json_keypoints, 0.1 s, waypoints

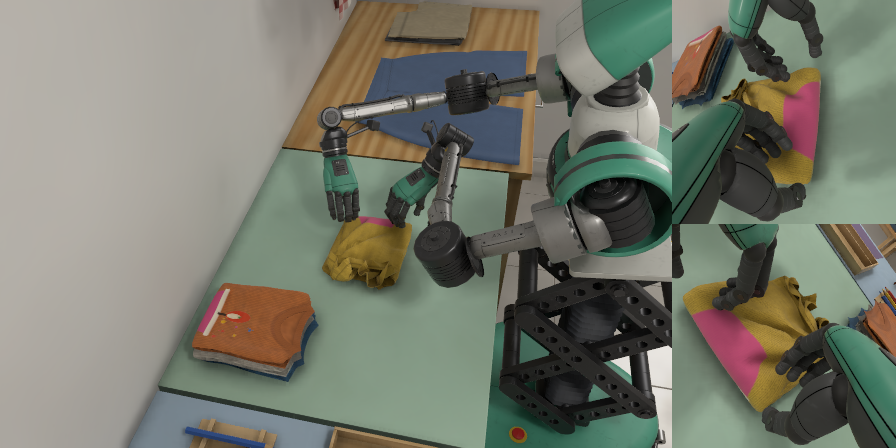R 561 -39 58, 1 0 -100, -45 89 0, 36, tips 15 21 124, 21 72 125, 4 72 125, -13 73 121, -27 75 109. L 424 -49 58, -1 -1 -100, -84 -54 1, 36, tips 15 -21 124, 21 -72 125, 4 -72 125, -13 -73 122, -28 -75 109. Base. Camera 267 1043 1067, 21 -70 -68, -97 -24 -6
{"right": {"points": [560.6, -39.3, 178.1, 574.1, -63.8, 58.0, 548.8, -13.7, 58.1], "thumb": [15.1, 21.1, 124.4], "index": [20.5, 72.1, 125.4], "middle": [4.0, 72.5, 125.0], "ring": [-12.5, 72.5, 121.2], "little": [-27.5, 75.2, 109.5]}, "left": {"points": [424.5, -47.7, 177.7, 400.2, -63.9, 58.0, 447.3, -33.5, 57.5], "thumb": [15.1, -21.2, 124.2], "index": [20.9, -72.2, 125.1], "middle": [3.8, -72.3, 124.9], "ring": [-12.6, -72.5, 121.8], "little": [-27.7, -74.7, 109.0]}, "base": [0.0, 0.0, 0.000]}

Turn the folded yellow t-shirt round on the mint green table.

{"right": {"points": [561.0, -39.6, 171.3, 574.2, -64.5, 51.3, 549.4, -13.7, 51.3], "thumb": [14.9, 20.4, 124.4], "index": [20.5, 73.0, 125.5], "middle": [4.0, 72.4, 125.0], "ring": [-12.6, 72.4, 121.2], "little": [-27.0, 75.8, 109.0]}, "left": {"points": [424.4, -47.1, 169.2, 399.9, -63.4, 49.5, 447.4, -32.8, 48.9], "thumb": [14.9, -21.3, 124.2], "index": [20.9, -73.1, 125.1], "middle": [3.8, -72.3, 124.8], "ring": [-12.5, -73.3, 121.6], "little": [-28.2, -75.1, 109.3]}, "base": [-0.6, 0.5, -0.001]}
